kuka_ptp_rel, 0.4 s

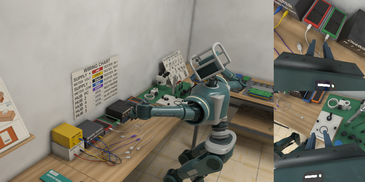R joints 115 119 -81 130 -63 82 -20, 292 -390 259, 54 39 -74, 59 -81 -1, 26. L joints 102 50 -118 117 -135 71 98, 527 252 87, 63 21 -75, 31 -95 -1, 26. Torso joints 294. Base. Camera -373 1605 1087, 46 -78 -43, -85 -53 4

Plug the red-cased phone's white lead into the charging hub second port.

R: PTP_REL {A1 0.12, A2 -0.45, A3 0.65, A4 -0.27, A5 0.32, A6 0.51, A7 0.44}
L: PTP_REL {A1 -1.80, A2 -5.04, A3 2.30, A4 -0.80, A5 6.43, A6 18.17, A7 20.61}
SET_torso({t1 -3.7})
